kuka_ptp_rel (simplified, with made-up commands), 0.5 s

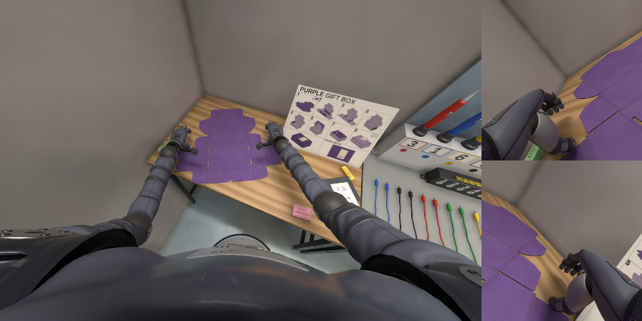R joints 33 5 -33 47 -23 -14 49, 716 -97 32, 46 8 -88, 87 16 47, 58, tips 15 11 124, 21 84 125, 4 85 125, -12 85 122, -27 83 111. L joints 12 17 -4 69 13 -16 5, 645 338 34, 47 4 -88, -88 -6 -47, 60, tips 15 -10 124, 21 -84 125, 4 -84 125, -12 -85 122, -27 -84 111. Torso joints 826. Base. Head 5 59. Camera 117 5 722, 52 5 -86, 9 -100 0

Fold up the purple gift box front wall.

R: PTP_REL {A1 -10.98, A2 0.42, A3 3.96, A4 16.07, A5 -9.27, A6 -10.41, A7 4.97}
R: GRIP(61.9)
R: SET_thumb({thumb_x -0.1, thumb_y -1.3, thumb_z 0.0})
L: PTP_REL {A1 10.60, A2 18.18, A3 -33.08, A4 -5.79, A5 26.17, A6 12.46, A7 0.87}
L: GRIP(59.8)
